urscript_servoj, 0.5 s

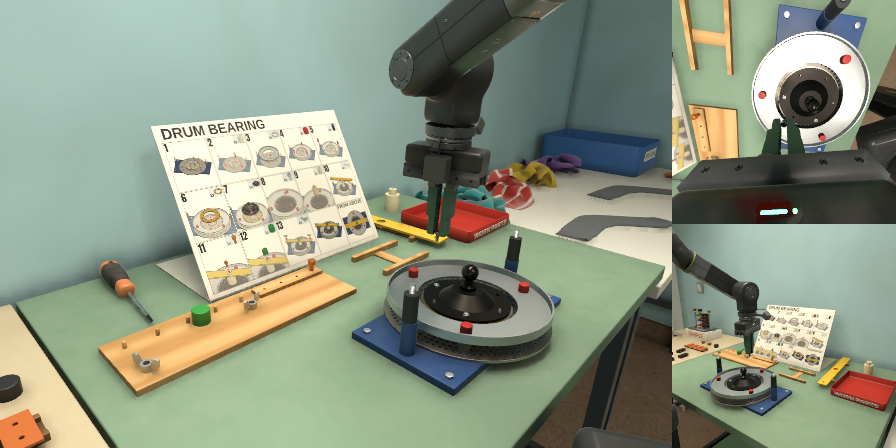R joints 42 28 94 1 58 -115, 345 -338 995, 1 0 -100, -95 30 -1, 8. Torso joints 464. Base. Camera 320 348 1239, 24 -91 -34, -96 -27 2
servoj([0.7256, 0.4804, 1.6368, 0.0105, 1.0191, -1.9993])
rq_move(237)
set_torso([0.464])
set_base([0.000, 0.000, 0.0000])

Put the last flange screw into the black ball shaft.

servoj([0.9172, 0.5069, 1.8139, -0.0026, 0.8245, -2.8433])
rq_move(254)
